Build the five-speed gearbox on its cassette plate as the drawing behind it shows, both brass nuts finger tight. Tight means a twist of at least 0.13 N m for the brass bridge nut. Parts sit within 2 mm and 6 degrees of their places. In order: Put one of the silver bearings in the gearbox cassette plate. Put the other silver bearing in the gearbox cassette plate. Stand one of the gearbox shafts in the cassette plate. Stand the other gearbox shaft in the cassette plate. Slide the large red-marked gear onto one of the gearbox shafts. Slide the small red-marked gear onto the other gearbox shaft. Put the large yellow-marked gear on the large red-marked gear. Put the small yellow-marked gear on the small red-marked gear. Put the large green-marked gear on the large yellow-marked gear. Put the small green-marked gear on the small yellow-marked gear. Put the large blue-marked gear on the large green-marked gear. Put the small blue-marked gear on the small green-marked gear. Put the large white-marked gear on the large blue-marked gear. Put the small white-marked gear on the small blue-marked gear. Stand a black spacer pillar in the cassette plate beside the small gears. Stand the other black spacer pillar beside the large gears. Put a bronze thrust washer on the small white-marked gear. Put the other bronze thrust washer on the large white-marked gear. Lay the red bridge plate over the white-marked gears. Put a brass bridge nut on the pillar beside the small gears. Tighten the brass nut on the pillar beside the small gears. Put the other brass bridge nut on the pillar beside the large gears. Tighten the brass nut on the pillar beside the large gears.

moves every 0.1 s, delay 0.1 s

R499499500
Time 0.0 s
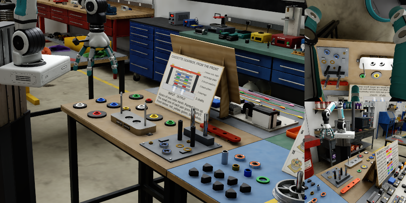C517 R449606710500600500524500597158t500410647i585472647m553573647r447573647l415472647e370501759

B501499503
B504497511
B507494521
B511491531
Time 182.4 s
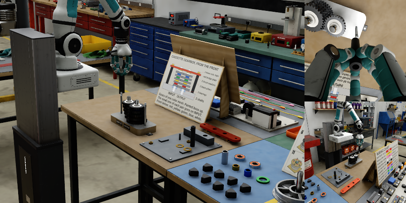C517 R466636814500600500500500600015t500486646i515495646m510513646r490513646l486496646e419501759

hold
hold
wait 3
R501499498
R501499497
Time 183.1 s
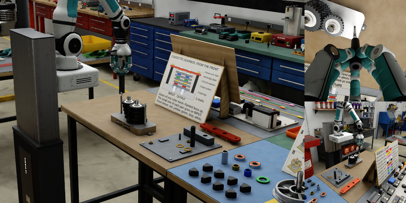C517 R465636814500600500500500600015t500486646i515495646m510513646r490513646l486496646e419501760

hold
hold
hold
R500508499
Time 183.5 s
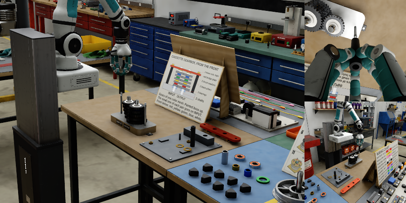C517 R465636814500600500500500600015t500486646i515495646m510513646r490513646l486496646e419501759

R500517499i481507487m485482486r514482485
R500517499
R500512499
R500514498
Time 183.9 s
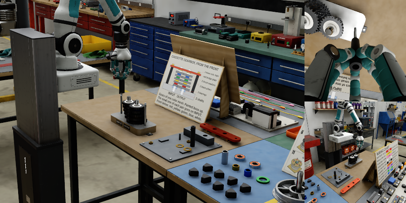C517 R465643814500600500500500600015t500486646i515496646m509513646r490513646l486496646e422502763

R500520498
R500530498
R500538498
R500542498
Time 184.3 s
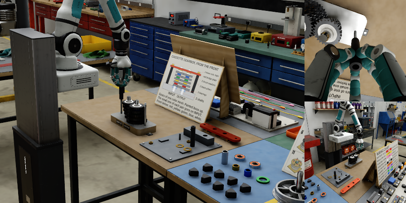C517 R465654814500600500500500600015t500486646i515496646m509513646r490513646l486496646e428505770

R500540499
R500531499
R500520498
R500509498
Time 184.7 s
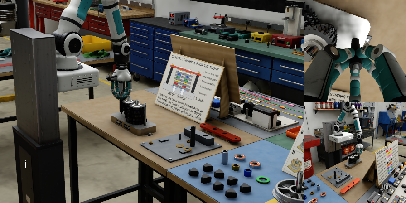C517 R465670814500600500500500600015t500486646i515495646m509513646r490513646l486496646e439513783

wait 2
Rt500512493i485505491m489486490r511487489l516506490
R500500499t500504498i495502497m496495497r504495497l506502497
Rt500499500i501500500m500501500r499500500l499500500
hold
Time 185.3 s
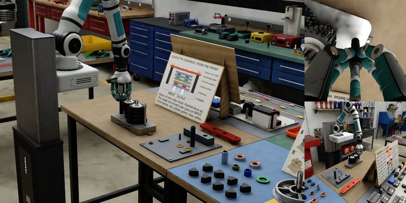C517 R465672814500600500500500600017t500484647i516495646m510514647r490513646l485495647e441514785

Rm500501500r500501500
Rt500500499i500500499r500501499l500500499
Rt500497499i502499499m502502499r499502499l498499499
Rt500493500i506498500m504505500r496505500l493498500
Rt500493500i507498500m504505499l493498500
Rt500496501i504499501m502502500r498503501l495499501
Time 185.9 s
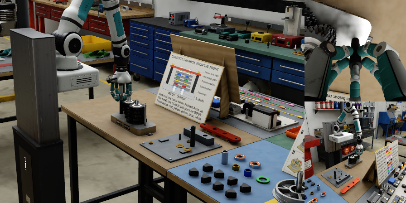C517 R466672814500600500500500600027t500479646i520494646m513518646r487517646l481494646e441514785

hold
hold
R500487498t500499500i501500500m501501500r500501500l499499500
R500474498
R500463497
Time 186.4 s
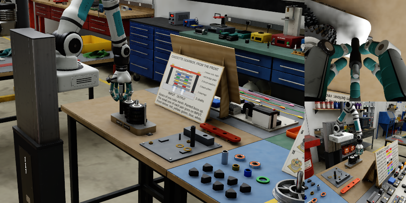C517 R466670814500600500500500600031t500476647i523493647m514519646r486519647l477493647e439513783

R503458495
R511463487500502500500
R519474479500504500500
R528488471499506501500
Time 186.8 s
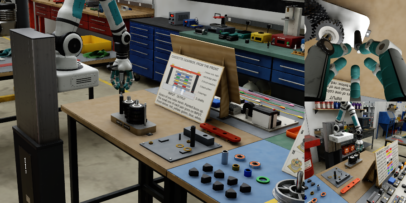C517 R468653812500600501501499600033t500475647i524493646m515520646r486520646l476492647e429505770

R535498465499507501500
R537504462500508500500
R537508461500508499500
R537509461499508499500
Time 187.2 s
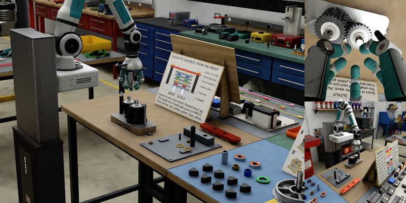C517 R481651798499600501511499599033t500475647i524493646m515520646r486520646l476492647e433505764

R537509461499508499500
R537509461499508499500
R537509461499508499500
R537509462500507500500
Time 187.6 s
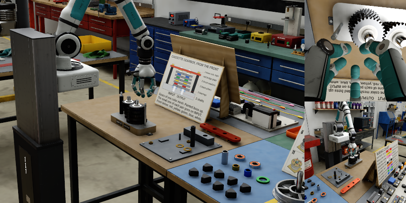C517 R498655781499600501523500597033t500475647i524493646m515520646r486520646l476492647e444508761

R536509462500507500500
R536509461499508499500
R536509462499508499500
R536509462499508499500
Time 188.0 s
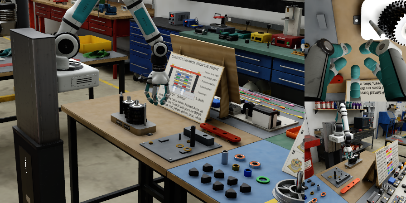C517 R514659764499600501534500594033t500475647i524493646m515520646r486520646l476492647e455513755

R536508462499508499500
R536508462499507499500
R536508462500507499500
R536508462500508500500
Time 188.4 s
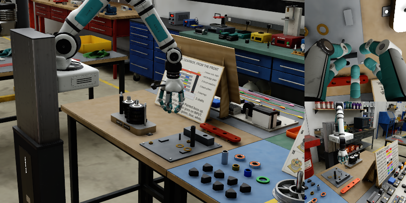C517 R530663748500600500545500589033t500475647i524493646m515520646r486520646l476492647e466521748

R535508463499508500500
R531507467499507499500
R526506473500506499500
R517503481500504499500
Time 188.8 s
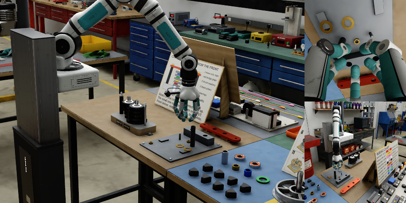C517 R546667732499600500555500584033t500475647i524493646m515520646r486520646l476492647e476531740

R510502488
R505500494499501499500
R501500498
hold
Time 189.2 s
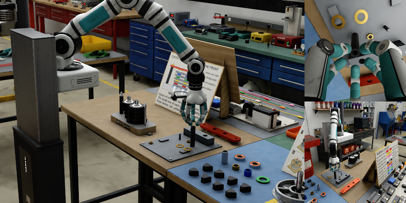C517 R552668726500600500558500581033t500475647i524493646m515520646r486520646l476492647e479535737

hold
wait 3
R498498502
hold
hold
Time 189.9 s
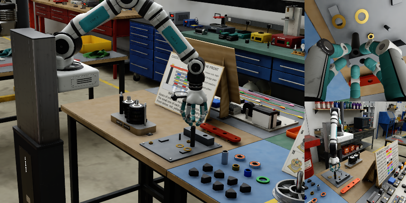C517 R552668726500600500558500581033t500475647i524493646m515520646r486520646l476492647e479535738

hold
R498509499
R498519499
R499522499
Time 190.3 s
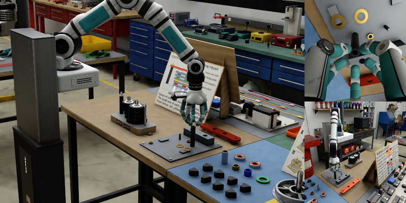C517 R551670726500600500558500581033t500475647i524493646m515520646r486520646l476492647e479536738

R499519500
R498510500
R498502500
hold
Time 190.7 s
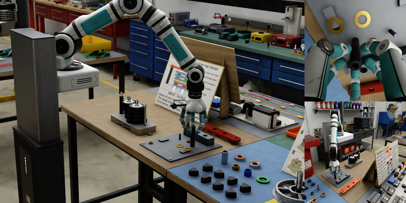C517 R552678726500600500558500581033t500475647i524493646m515520646r486520646l476492647e483541737

hold
Rt500504500i497500500m498498500r502497500l504501500
Rt500505500i495501500m497497500r503496500l505502500
Rt500505500m497497500l505502500
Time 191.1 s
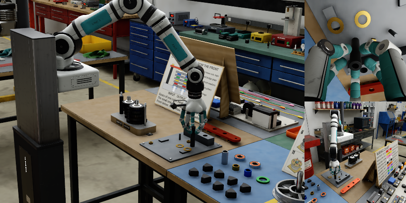C517 R551678726500600500558500581030t500477647i523493647m514520646r487519647l478492647e483540737

Rt500505500i495502500m497496500r503496500l505502500
Rt500505500i495502500m498496500r503496500l505502500
Rt500505500i495502500m498496500r503496500l506502500
Ri495502500m497496500r503495500l506502500
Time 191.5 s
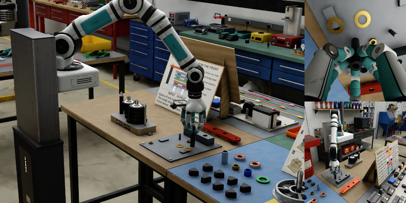C517 R551678726500600500558500581019t500483647i517495647m511515647r490515647l484495647e483540737

Rt500502499i498500499m500499500r501498499l502501499
Rt500507496i490503494m495493495r506491494l510503494
Rt500513492i482505489m490486489r511485488l518506488
Rt500517490i477507485m486482486r514480485l523507484
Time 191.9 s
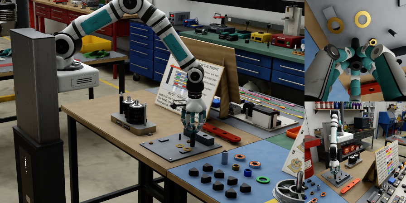C517 R551678726500600500558500581017t500485647i516495647m510514646r491514647l485495647e483540737

hold
hold
hold
R499489500r513481485
R499477500
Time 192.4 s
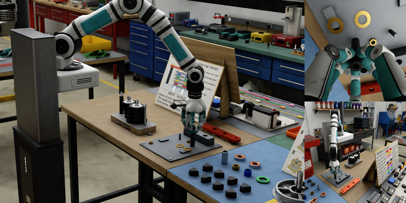C517 R551678726500600500558500581015t500486646i515495646m510513646r491513647l486495646e483540737

R498463501
R496454503
R487453510
R477458517
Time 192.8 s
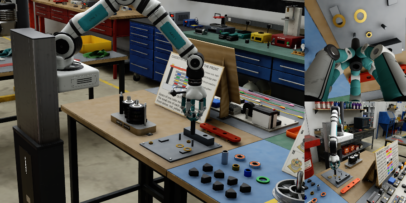C517 R550661727500600500558500581015t500486646i515495646m510513646r491513646l486495646e476532738

R468467525
R462476531
R458483534
R457486534
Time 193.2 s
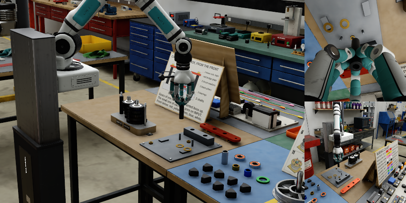C517 R536648738501600500558500581015t500486646i515495646m510513646r491513646l486495646e462518744

R457486534i479508486m486484487l521507486
R458486534
R457487533
R457487533
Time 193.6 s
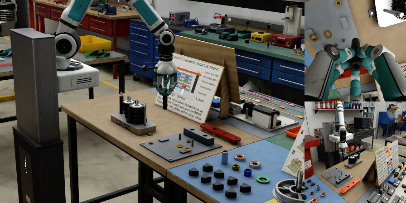C517 R518643754501600499558500581015t500486646i515495646m510513646r491513646l486495646e447509750

R459487532
R463488530
R472491522
R482494514
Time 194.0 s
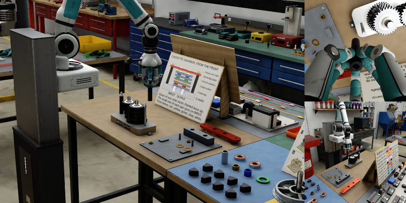C517 R501637767501600499558500581015t500486646i515495646m510513646r491513646l486495646e431503753

R491497507
R496498503
R498499501
hold
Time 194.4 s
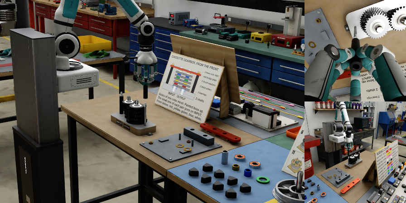C517 R497636771500600500558500581015t500486646i515495646m510513646r491513646l486495646e427502753

hold
hold
R500499499
hold
R501499498
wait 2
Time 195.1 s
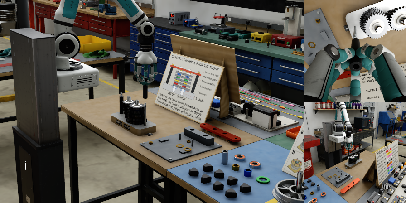C517 R497636771500600500558500581015t500486646i515495646m510513646r491513646l486495646e427502753

hold
R499509499
R499517498
R499517498
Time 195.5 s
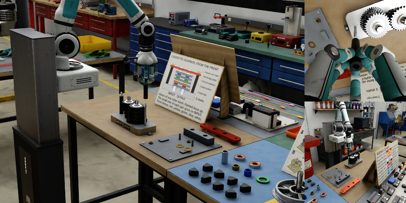C517 R497638770500600500558500581015t500486646i515495646m510513646r491513646l486495646e428502753

R499513499
R499514499
R499519499
R500530499
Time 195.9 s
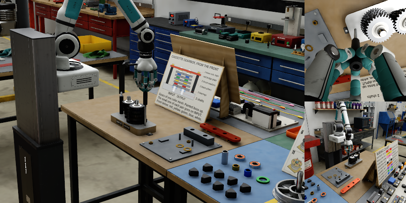C517 R497645770500600500558500581015t500486646i515495646m510513646r491513646l486495646e434504755

R500539499
R500542499
R500540499
R499531499
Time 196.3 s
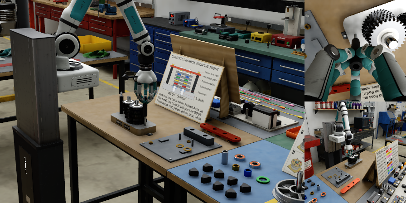C517 R497661770500600500558500581015t500486646i515495646m510513646r491513646l486495646e448510758

R499521499i478508485r512480486
R499510500
hold
R499499499
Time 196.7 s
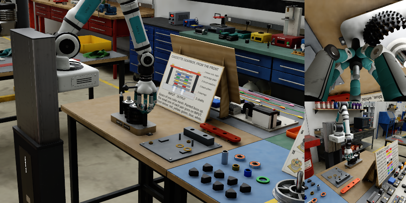C517 R497672770500600500558500581015t500486646i515496646m510513646r490513646l486495646e457515760

hold
Rt500512494i483506490m490488491r510485490l516506490
Rt500504498i494502497m496496497r504495497l506502497
Rt500499500i501500500m500501500r499500500l499500500
hold
Rm500500499r500500499
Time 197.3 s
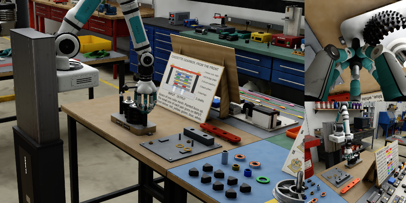C517 R497671770500600500558500581018t500484647i516495647m511515646r489514647l484495647e457515760

Rt500499499i500500499m500500499r500500499l500500499
Rt500497499i503499499m502502499r499502499l498499499
Rt500492499i507498499m504506500r496505499l493497499
Rt500494500i506498500m504506501
Ri503498501m502503501r498503501l495499501
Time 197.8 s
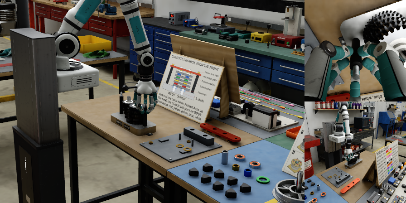C517 R497672770500600500558500581027t500479646i520494645m513518645r487517646l481493646e457515760

Rt500499501i501499501l498500501
Rm499499501
Rm499499500
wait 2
R500487499
R500475499
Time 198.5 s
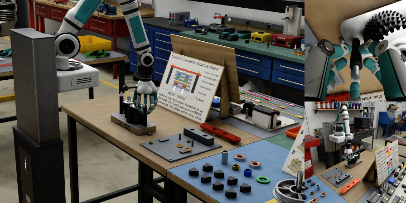C517 R497672770500600500558500581031t500476647i523493647m514519646r486519647l477493647e457515760

R499468499
R498470499
R499481500
hold
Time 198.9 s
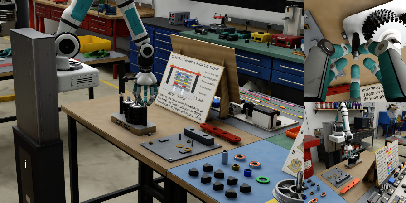C517 R497660770500600500558500581031t500476647i523493647m514519646r486519647l477493647e447509758

hold
hold
hold
Rt500491503i513496504m506507503r495507503l487496504
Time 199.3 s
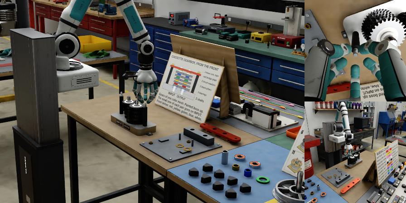C517 R497658770500600500558500581031t500476647i523493647m514519646r486519647l477493647e445508758

Rt500469507i540487506m518525507r482525506l460487506
Rt500448503i573476493m530541504r471541503l427476493
Rt500448497i572477482m532544497r469543497l428477482
Rt500464493i547485481m523532493r477532493l453485480
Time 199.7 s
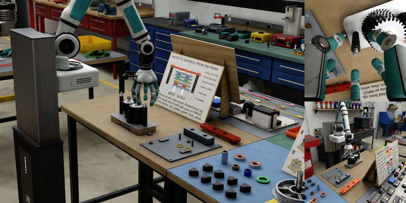C517 R497658770500600500558500581087t500446654i560480653m530541653r470541653l440480653e445508758

Rt500481494m512517494l480493487
Rt500493497i511497491l491497493
Ri508498493r498503499l492497493
Rr499501500
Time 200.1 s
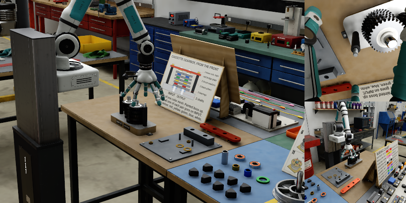C517 R497658770500600500558500581158t500410646i607465634m552572647r448572647l392465634e445508758

R500500498t500511500m498497500r502496500
R502501496t500515501i501499499m496494500r505493500
R504502495m494492500r506491500
R504503494t500508500m494492500r506492500
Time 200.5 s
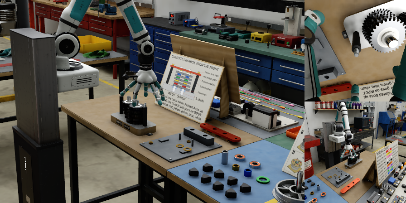C517 R498658770500600500558500581151t500419647i613464629m550569647r450569647l388464630e446509757

R505503493500499500500t500505500m494492500r506492500
R506504491500498500500t500504500m494491500r506492500
R508505490t500504500m494491500r507491500
R509506489500499500500t500505500m494491500r507491500
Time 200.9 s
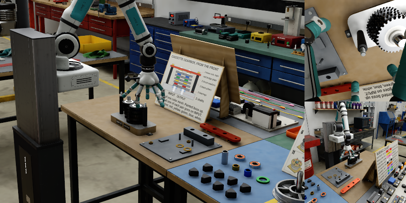C517 R500660767500600500557500582129t500428647i613463629m543559647r457558647l388464630e449510757

R510506487500498500500t500506500m493491500r507491500
R511507486500498500500t500507500m493491500r507491500
R511508486500498500500t500508500m493491500r507491500
R511508486500498499500t500508500m493491500r507490500
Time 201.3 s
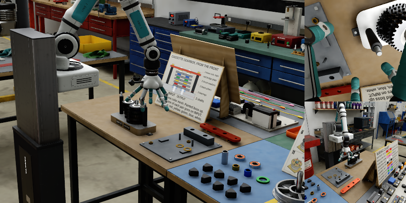C517 R505663762499600500555500584106t500435647i613463629m535548647r466548647l388464630e454513755

R511507486500498499500t500508500m493490500r507490499
R511507486500498500500t500508500m493490496r507490495
R512508486500498500500t500509500m493490492r507490491
R511508486500498500500t500510500m494491489r506491489
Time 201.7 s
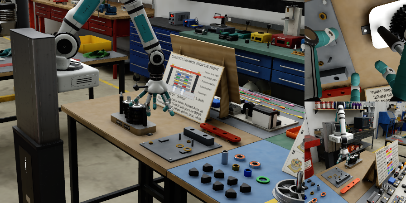C517 R510667756500600500552500585080t500445647i613463629m526537646r474536645l388464630e459516752

R511507486500498499500t500510497m497496494r503496494
R511507486500498499500t500511493m498497494r502497494
R511508486499498500500t500511490m498497496
R512508486499498500500t500510489r501498498
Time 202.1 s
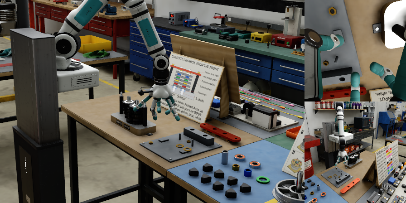C517 R515671750500600501550499587057t500458644i613463629m520528636r480527635l388464630e465520749

R511507486500498500500t500507496i499500501m498498498r502497498l499500499
R511507486500498500500t500498501m500500499r501500500
R511508486500498499500t500500499
R511508486500498499500t500502498m499499499r501499500
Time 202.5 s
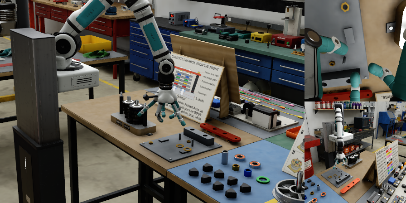C517 R521675744499600500547500588047t500467636i613463629m518525632r482525632l389464631e469524746

R511507487500498500500t500506497i498501502m497496498r502496498l501500500
R511507487500498500500t500501498i501500499m500500501r499500500l498499498
R511507486500498499500i501500499m501501501l496499496
R511507486500497499500l496499496
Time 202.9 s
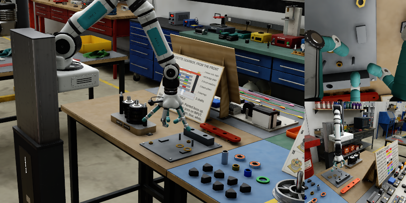C517 R526678738499600500544500590042t500470633i612464630m517524631r483523631l392465633e474528743

R511507486l496499496
R510508487500498500500
R510507487499498500500
R509506488499498500500
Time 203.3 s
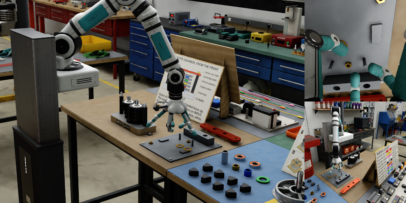C517 R531682732500600501541499591046t500468633i613463629m518525633r482525632l390464632e477533739

R508505490
R506504492500499499500
R506503493500499499500
R504503494500499500500
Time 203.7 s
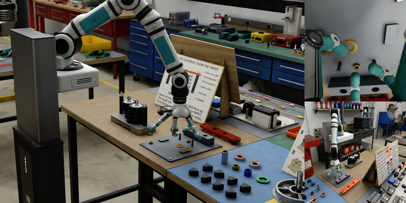C517 R536685727500600500538500592047t500468633i613463629m518525633r481525632l390464631e480537737

R503502495
R502501496
hold
R500500499
